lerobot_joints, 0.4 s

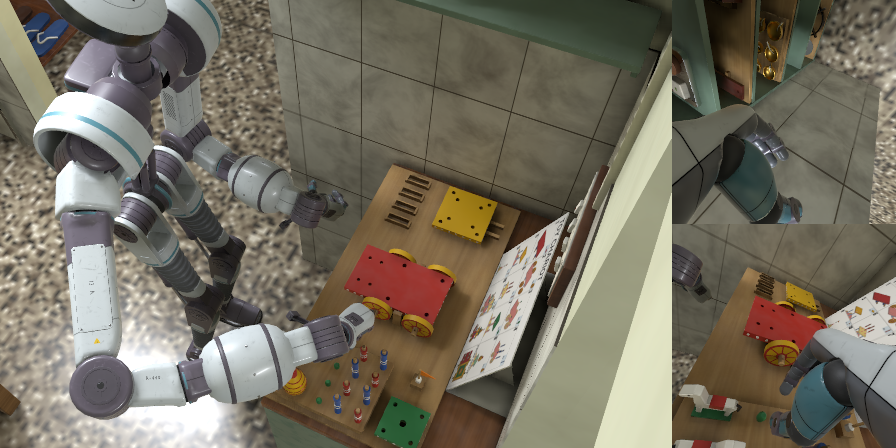R joints 61 63 -66 104 92 -54 -33, 595 -263 946, -6 -1 -100, 43 90 -4, 14, tips 22 33 153, 23 79 154, 9 54 92. L joints -4 2 -17 106 133 99 156, 332 275 711, -44 83 -34, -71 -9 70, 56, tips 22 -19 153, 30 -96 155, 6 -96 154. Torso joints 559. Base. Camera 834 -949 2585, -19 50 -84, 95 31 -3
{"right_j1.pos": 61.1, "right_j2.pos": 62.7, "right_j3.pos": -66.2, "right_j4.pos": 104.0, "right_j5.pos": 92.0, "right_j6.pos": -54.5, "right_j7.pos": -32.6, "right_grip.pos": 11, "right_thumb_x.pos": 21.6, "right_thumb_y.pos": 32.8, "right_thumb_z.pos": 152.8, "right_index_x.pos": 23.3, "right_index_y.pos": 79.4, "right_index_z.pos": 154.4, "right_middle_x.pos": 8.6, "right_middle_y.pos": 54.1, "right_middle_z.pos": 91.7, "left_j1.pos": -4.3, "left_j2.pos": 2.4, "left_j3.pos": -16.7, "left_j4.pos": 106.1, "left_j5.pos": 132.5, "left_j6.pos": 99.3, "left_j7.pos": 156.5, "left_grip.pos": 47, "left_thumb_x.pos": 21.5, "left_thumb_y.pos": -19.3, "left_thumb_z.pos": 153.4, "left_index_x.pos": 29.6, "left_index_y.pos": -95.7, "left_index_z.pos": 154.9, "left_middle_x.pos": 6.2, "left_middle_y.pos": -96.3, "left_middle_z.pos": 154.5, "t1.pos": 559.0, "forward.pos": 0.0, "left.pos": 0.0, "turn_left.pos": 0.0}

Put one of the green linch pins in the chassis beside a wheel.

{"right_j1.pos": 57.8, "right_j2.pos": 63.2, "right_j3.pos": -65.8, "right_j4.pos": 103.6, "right_j5.pos": 95.0, "right_j6.pos": -52.6, "right_j7.pos": -46.1, "right_grip.pos": 9, "right_thumb_x.pos": 21.7, "right_thumb_y.pos": 35.3, "right_thumb_z.pos": 153.1, "right_index_x.pos": 23.2, "right_index_y.pos": 80.7, "right_index_z.pos": 154.6, "right_middle_x.pos": 8.6, "right_middle_y.pos": 54.4, "right_middle_z.pos": 93.2, "left_j1.pos": -4.3, "left_j2.pos": 2.4, "left_j3.pos": -16.7, "left_j4.pos": 106.1, "left_j5.pos": 132.5, "left_j6.pos": 99.4, "left_j7.pos": 156.5, "left_grip.pos": 47, "left_thumb_x.pos": 21.6, "left_thumb_y.pos": -19.5, "left_thumb_z.pos": 153.4, "left_index_x.pos": 29.6, "left_index_y.pos": -95.8, "left_index_z.pos": 154.8, "left_middle_x.pos": 6.2, "left_middle_y.pos": -96.4, "left_middle_z.pos": 154.5, "t1.pos": 559.1, "forward.pos": 0.0, "left.pos": 0.0, "turn_left.pos": 0.0}
